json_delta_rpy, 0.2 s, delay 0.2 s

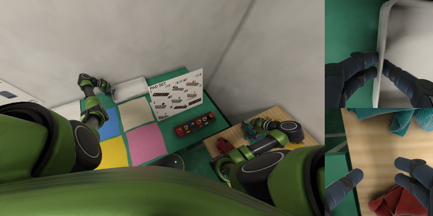R 375 -517 903, 0 -1 -100, -84 -54 0, 40, tips 0 -29 146, 12 28 147, -12 28 146. L 586 523 834, 7 -12 -99, 51 -85 14, 0, tips 0 7 145, 12 -7 146, -12 -7 146. Base. Head 8 62. Camera 97 9 1615, 46 7 -88, 14 -99 0

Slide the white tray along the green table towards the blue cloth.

{"left": {"position": {"x": -10.3, "y": 16.8, "z": -0.1}}}
